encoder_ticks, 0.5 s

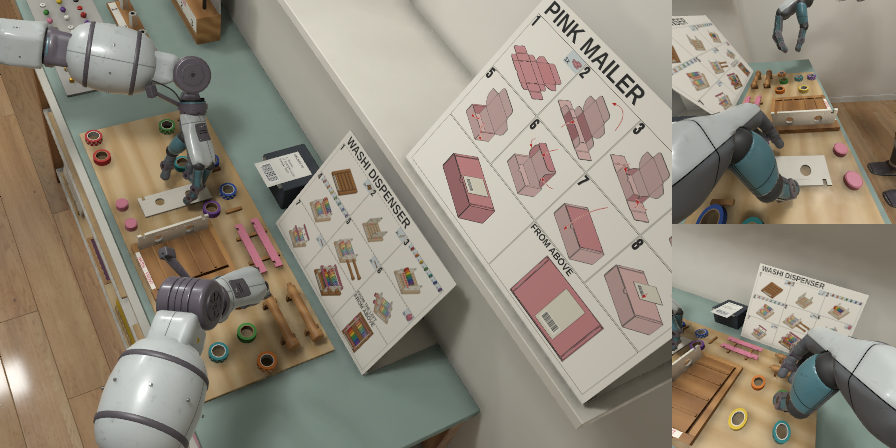R joints 77 55 -62 111 50 -58 61, 735 -171 155, 0 32 -95, 100 2 1, 26, tips 21 35 153, 30 81 154, 6 81 154. L joints 89 37 -76 60 115 -78 -50, 766 204 57, -43 -7 -90, -28 96 7, 40, tips 21 -17 153, 21 -99 155, 8 -54 93. Torso joints 475. Base. Camera 403 -839 1388, 39 48 -79, 88 -45 16
2926,2671,1344,3316,2616,1383,2738,26,21,35,153,30,81,154,6,81,154,3065,2467,1184,2735,3358,1165,1480,40,21,-17,153,21,-99,155,8,-54,93,475,0,0,2048

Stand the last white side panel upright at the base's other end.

2925,2671,1344,3315,2615,1384,2738,26,21,35,153,31,81,154,6,81,154,3068,2442,1186,2691,3365,1123,1433,40,21,-16,153,21,-99,155,8,-54,92,475,0,0,2048
